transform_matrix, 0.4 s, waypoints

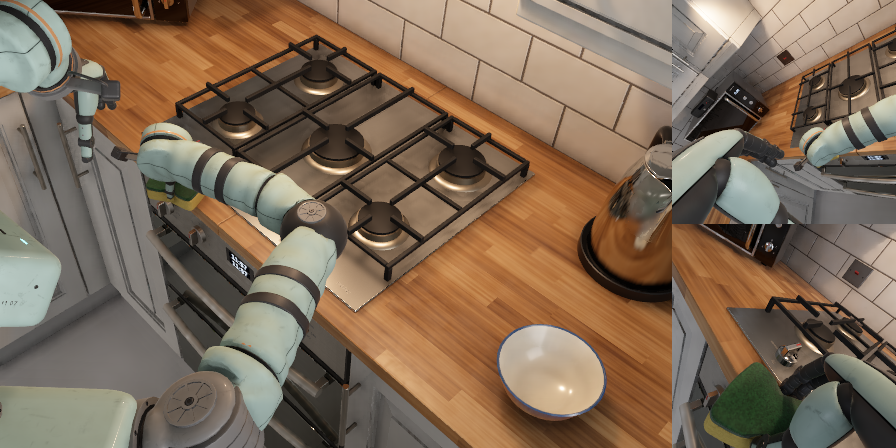R 666 -86 932, 9 23 -97, 94 -34 1, 37, tips 14 12 105, 18 61 106, 4 62 106. L 399 -76 1270, 0 0 -100, -100 0 0, 81, tips 13 10 103, 18 -89 104, 3 -90 105. Camera -288 -360 1827, 70 -1 -72, 2 -100 3
right matrix: 0.332 0.939 0.089 0.666 0.911 -0.344 0.229 -0.086 0.246 0.005 -0.969 0.932; gripper: 0.037; thumb: 0.014 0.012 0.105; index: 0.018 0.061 0.106; middle: 0.004 0.062 0.106
left matrix: 0.000 -1.000 -0.002 0.399 -1.000 0.000 0.000 -0.076 0.000 0.002 -1.000 1.270; gripper: 0.081; thumb: 0.013 0.010 0.103; index: 0.018 -0.089 0.104; middle: 0.003 -0.090 0.105

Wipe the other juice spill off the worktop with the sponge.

right matrix: 0.334 0.939 0.081 0.603 0.911 -0.344 0.228 -0.151 0.241 -0.002 -0.970 0.930; gripper: 0.022; thumb: 0.013 0.020 0.105; index: 0.017 0.057 0.104; middle: 0.003 0.058 0.106
left matrix: 0.001 -1.000 -0.001 0.399 -1.000 -0.001 0.000 -0.077 0.000 0.001 -1.000 1.270
